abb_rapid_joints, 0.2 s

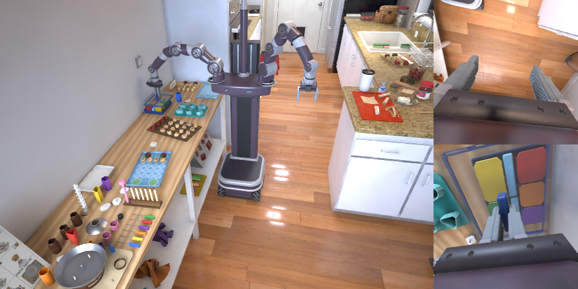R joints 92 49 27 57 -1 48 92, 39 -696 137, -1 0 -100, -6 -100 0, 15. L joints 49 18 7 112 0 44 -49, 296 456 293, 0 0 -100, 0 100 0, 94. Torso joints 782. Base. Camera 2035 324 1154, -79 -21 -58, -23 97 -5
T_ROB_R: MoveAbsJ [92.2,48.6,26.6,56.8,-0.6,47.8,91.9], vmax, fine, tool0;
T_ROB_R: g_MoveTo 15.2;
T_ROB_L: MoveAbsJ [48.8,17.6,6.5,111.8,0.0,44.1,-48.8], vmax, fine, tool0;
T_ROB_L: g_MoveTo 94.0;
Set_torso [781.6];
Set_base [0.0,0.0,0.0];

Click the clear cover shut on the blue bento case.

T_ROB_R: MoveAbsJ [93.2,56.0,24.0,50.8,-0.1,48.7,90.1], vmax, fine, tool0;
T_ROB_R: g_MoveTo 0.0;
T_ROB_L: MoveAbsJ [48.7,17.5,6.5,111.9,0.0,44.1,-48.7], vmax, fine, tool0;
